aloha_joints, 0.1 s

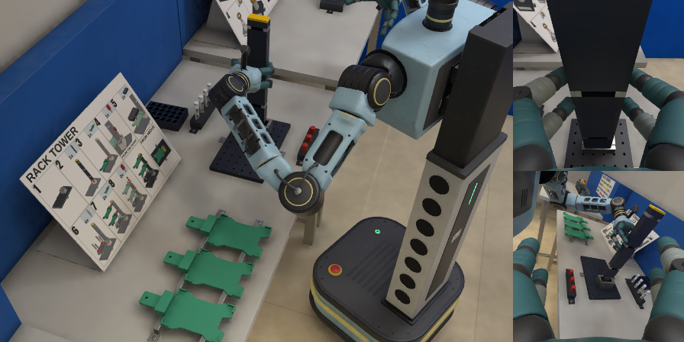R joints 10 14 13 137 -68 96 -147, 300 -91 337, -12 99 -9, 89 15 43, 112, tips 19 -66 131, 19 66 131, -19 66 131, -19 -66 131. L joints -18 51 27 125 116 -65 37, 419 228 244, 41 -86 -31, -90 -43 0, 47, tips 19 32 130, 19 -32 131, -19 -32 131, -19 32 131. Torso joints 619. Base. Camera -487 1135 1117, 50 -51 -70, -70 -71 0
[-0.307, 0.891, 0.472, 2.177, 2.019, -1.138, 0.650, 0.42, 0.019, 0.032, 0.130, 0.019, -0.032, 0.131, -0.019, -0.032, 0.131, -0.019, 0.032, 0.131, 0.172, 0.246, 0.230, 2.399, -1.183, 1.680, -2.567, 1.00, 0.019, -0.066, 0.131, 0.019, 0.066, 0.131, -0.019, 0.066, 0.131, -0.019, -0.066, 0.131, 0.619, 0.000, 0.000, 0.000]

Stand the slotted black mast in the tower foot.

[-0.315, 0.863, 0.452, 2.184, 2.012, -1.113, 0.633, 0.29, 0.019, 0.008, 0.124, 0.019, 0.004, 0.117, -0.019, 0.004, 0.117, -0.019, -0.004, 0.118, 0.170, 0.246, 0.231, 2.400, -1.182, 1.681, -2.568, 1.00, 0.019, -0.066, 0.131, 0.019, 0.066, 0.131, -0.019, 0.066, 0.131, -0.019, -0.066, 0.131, 0.620, 0.000, 0.000, 0.000]
